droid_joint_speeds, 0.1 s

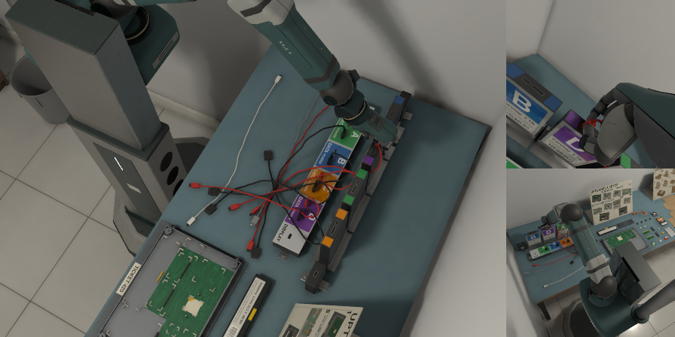R joints 86 55 88 0 5, 128 -657 154, 6 0 -100, 0 -100 0, 0, tips 17 36 106, 19 54 109, 6 45 63. Torso joints 768. Base. Camera -586 -798 1431, 36 27 -89, 48 -88 -7

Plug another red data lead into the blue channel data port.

[0.00, -0.07, 0.05, 0.02, 0.00, 1.00, 0.000, 0.000, 0.000, 0.000, 0.000, 0.000, 0.000, 0.000, 0.000, 0.001, 0.000, 0.000, 0.00]
